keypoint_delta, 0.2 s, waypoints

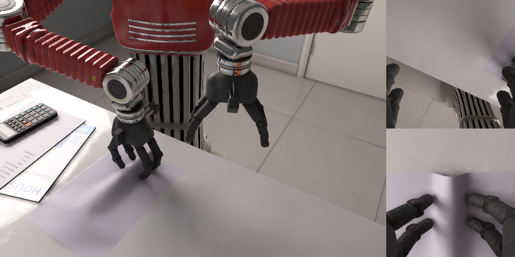R -130 605 606, 0 100 0, 84 0 -54, 43, tips 18 -29 146, 18 30 146, -18 31 146, -18 -32 146. L 74 450 543, 0 100 0, -100 0 9, 126, tips 18 74 147, 18 -74 147, -18 -74 147, -18 74 147. Camera 620, 1 63 78, 100 -1 0

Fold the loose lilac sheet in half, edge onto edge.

R505503505506499497494499504t500504500i500496500m500495500r500505500 L500500500
